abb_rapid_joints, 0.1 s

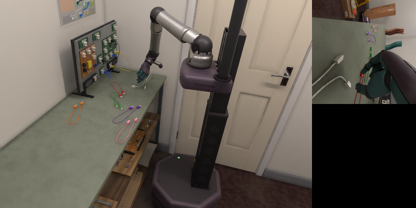R joints 36 74 -21 82 68 81 145, 451 -225 912, 60 22 -77, -30 95 4, 13, tips 15 27 124, 15 67 126, 6 43 74, -10 40 66, -21 39 60. Torso joints 866. Base. Camera 144 1252 1667, 9 -84 -53, -99 -15 7
MoveAbsJ [35.7,74.2,-20.8,82.2,67.8,80.9,144.9], vmax, fine, tool0;
g_MoveTo 13.2;
Set_thumb [15.4,26.8,124.5];
Set_index [15.5,66.5,125.6];
Set_middle [6.4,43.5,74.0];
Set_ring [-9.8,40.2,66.3];
Set_little [-21.1,39.4,60.0];
Set_torso [865.9];
Set_base [0.0,0.0,0.0];

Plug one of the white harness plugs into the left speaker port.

MoveAbsJ [34.7,74.7,-19.6,81.9,73.4,77.4,148.2], vmax, fine, tool0;
g_MoveTo 13.3;
Set_thumb [15.6,27.3,124.6];
Set_index [15.2,65.9,125.6];
Set_middle [6.3,43.4,73.9];
Set_ring [-9.8,40.2,66.4];
Set_little [-20.9,39.4,60.1];
Set_torso [864.3];
